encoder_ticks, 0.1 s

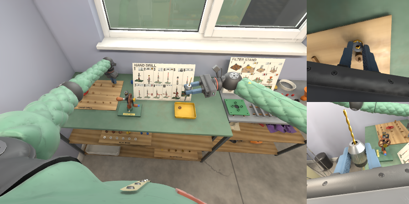R joints 53 49 -71 111 -40 51 -82, 627 -27 407, -30 93 -20, 95 31 1, 32. L joints 50 34 -46 36 57 -73 -20, 920 597 36, 0 -1 -100, -24 -97 1, 22. Torso joints 905. Base. Camera 141 20 897, 59 16 -79, 25 -97 0
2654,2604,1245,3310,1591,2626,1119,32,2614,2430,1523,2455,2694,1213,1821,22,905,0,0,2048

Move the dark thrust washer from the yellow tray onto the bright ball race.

2654,2605,1246,3311,1592,2625,1119,0,2615,2423,1524,2437,2691,1223,1814,19,905,0,0,2048
